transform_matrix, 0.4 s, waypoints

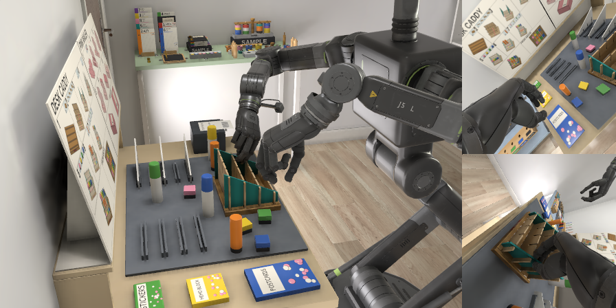R 450 -60 85, 46 9 -89, -7 100 7, 0, tips 15 39 124, 23 53 125, 6 52 125, -10 43 56, -22 42 51. L 450 339 240, 0 0 -100, -97 25 0, 14, tips 15 -32 125, 23 -62 125, 6 -61 126, -10 -40 66, -21 -39 59. Base. Camera 693 1106 676, -17 -88 -44, -98 19 -2
right matrix: -0.887 -0.074 0.456 0.450 -0.035 0.995 0.092 -0.060 -0.460 0.066 -0.885 0.085; gripper: 0.000; thumb: 0.015 0.039 0.124; index: 0.023 0.053 0.125; middle: 0.006 0.052 0.125; ring: -0.010 0.043 0.056; little: -0.022 0.042 0.051
left matrix: -0.251 -0.968 0.003 0.450 -0.968 0.251 -0.003 0.339 0.002 -0.004 -1.000 0.240; gripper: 0.014; thumb: 0.015 -0.032 0.125; index: 0.023 -0.062 0.125; middle: 0.006 -0.061 0.126; ring: -0.010 -0.040 0.066; little: -0.021 -0.039 0.059
base: 0.000 0.000 0.000

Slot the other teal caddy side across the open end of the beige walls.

right matrix: -0.887 -0.074 0.456 0.450 -0.035 0.995 0.092 -0.061 -0.460 0.066 -0.885 0.086; thumb: 0.016 0.039 0.124; index: 0.023 0.052 0.125; middle: 0.006 0.051 0.125; ring: -0.010 0.043 0.055; little: -0.021 0.042 0.051
left little: -0.021 -0.040 0.059
